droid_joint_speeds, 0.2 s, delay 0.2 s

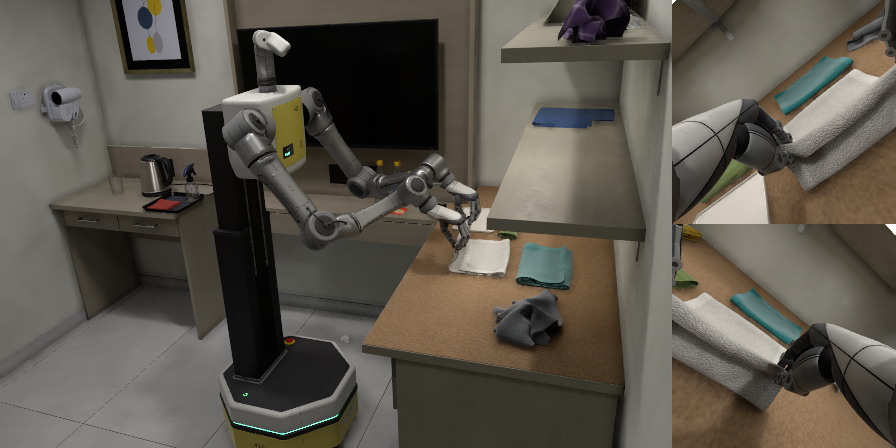R joints 38 14 -50 88 0 -75 58, 696 -12 96, 13 0 -99, 99 5 13, 3, tips 18 49 133, 24 68 135, 6 67 136, -11 62 131. L joints 23 18 -21 97 7 -70 27, 697 218 93, 13 -1 -99, -99 6 -13, 0, tips 17 -44 134, 28 -58 136, 5 -58 135, -12 -52 131. Torso joints 815. Base. Camera 1053 -1789 887, -37 85 -36, 92 37 -7

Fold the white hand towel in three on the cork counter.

[0.16, -0.02, 0.00, -0.30, 0.15, 0.20, -0.06, 1.00, 0.000, 0.000, 0.000, 0.000, 0.000, 0.000, 0.000, 0.000, 0.000, 0.000, 0.000, 0.000, 0.18, -0.01, 0.00, -0.31, 0.07, 0.12, -0.05, 1.00, 0.000, 0.000, 0.000, 0.000, 0.000, 0.000, 0.000, 0.000, 0.000, 0.000, 0.000, 0.000, -0.002, 0.000, 0.000, 0.00]
